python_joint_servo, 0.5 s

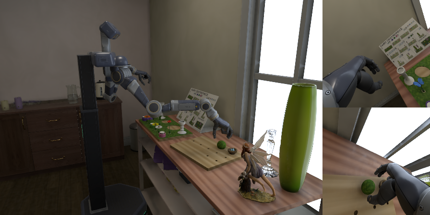R joints 47 54 -36 43 31 -54 -4, 624 -522 95, 0 0 -100, 94 -34 0, 68, tips 15 5 124, 24 88 125, 7 88 125, -10 40 66, -22 39 60. L joints 83 38 -47 135 56 -92 3, 402 299 334, 34 -4 -94, -93 11 -34, 28, tips 15 -26 124, 23 -68 125, 6 -69 125, -10 -41 66, -21 -39 59. Torso joints 652. Base. Camera -204 -1652 638, 34 90 -25, 93 -36 -2
right.servo_j([0.818, 0.939, -0.626, 0.752, 0.542, -0.943, -0.077])
right.gripper.move(0.068)
right.move_thumb(0.015, 0.005, 0.124)
right.move_index(0.024, 0.088, 0.125)
right.move_middle(0.007, 0.088, 0.125)
right.move_ring(-0.010, 0.040, 0.066)
right.move_little(-0.022, 0.039, 0.060)
left.servo_j([1.453, 0.671, -0.812, 2.353, 0.970, -1.604, 0.053])
left.gripper.move(0.028)
left.move_thumb(0.015, -0.026, 0.124)
left.move_index(0.023, -0.068, 0.125)
left.move_middle(0.006, -0.069, 0.125)
left.move_ring(-0.010, -0.041, 0.066)
left.move_little(-0.021, -0.039, 0.059)
torso.move(0.652)
base.move(0.000, 0.000, 0.000)

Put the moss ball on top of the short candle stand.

right.servo_j([0.813, 0.938, -0.624, 0.727, 0.540, -0.916, -0.082])
right.move_little(-0.021, 0.039, 0.059)
left.move_thumb(0.015, -0.025, 0.124)
left.move_ring(-0.010, -0.041, 0.065)
